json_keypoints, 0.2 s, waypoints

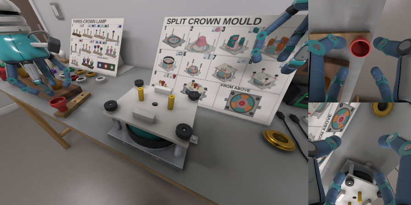R 370 -257 191, 0 0 -100, -77 63 0, 70, tips 0 -41 123, 42 0 123, 0 42 123, -42 0 123. L 419 294 105, -1 -1 -100, -82 -57 1, 54, tips 0 34 123, 34 0 123, 0 -34 123, -34 0 123. Base. Head 0 38. Camera 162 0 251, 79 0 -62, 0 -100 0
{"right": {"points": [369.9, -256.1, 310.9, 404.5, -285.1, 191.0, 335.2, -228.2, 190.9], "thumb": [0.0, -41.5, 122.9], "index": [41.6, 0.0, 123.0], "middle": [0.0, 41.6, 123.2], "ring": [-41.7, 0.0, 123.1]}, "left": {"points": [420.2, 295.1, 225.2, 388.5, 273.0, 105.7, 449.5, 315.7, 104.8], "thumb": [0.0, 33.7, 122.9], "index": [33.6, 0.0, 123.3], "middle": [0.0, -34.1, 123.1], "ring": [-34.1, 0.0, 123.0]}, "base": [0.0, 0.0, 0.000], "head": [0.002, 0.667]}

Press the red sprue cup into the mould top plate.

{"right": {"points": [370.2, -256.5, 310.7, 404.7, -285.4, 190.8, 335.4, -228.6, 190.6], "thumb": [0.0, -41.3, 123.0], "index": [41.7, 0.0, 123.0], "middle": [0.0, 41.3, 123.1], "ring": [-42.0, 0.0, 122.9]}, "left": {"points": [422.1, 306.6, 202.7, 390.6, 284.8, 83.1, 451.4, 327.3, 82.4], "thumb": [0.0, 33.5, 122.8], "index": [33.8, 0.0, 122.9], "middle": [0.0, -33.8, 122.7], "ring": [-34.2, 0.0, 122.6]}, "base": [-0.1, 0.0, 0.000]}
